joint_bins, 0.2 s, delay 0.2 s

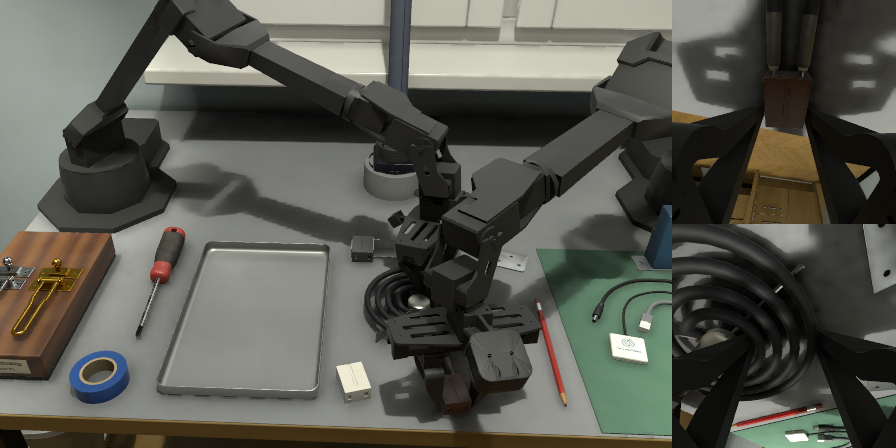R joints 68 42 66 -2 64 6, 275 48 16, 9 12 -99, -89 46 -3, 47. L joints 48 52 48 -8 76 61, 471 54 16, 15 3 -99, -20 98 0, 35. Camera 928 -56 559, -82 -4 -57, -5 100 0

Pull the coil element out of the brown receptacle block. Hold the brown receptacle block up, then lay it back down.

128 128 128 127 128 128 142 128 128 128 128 128 128 73
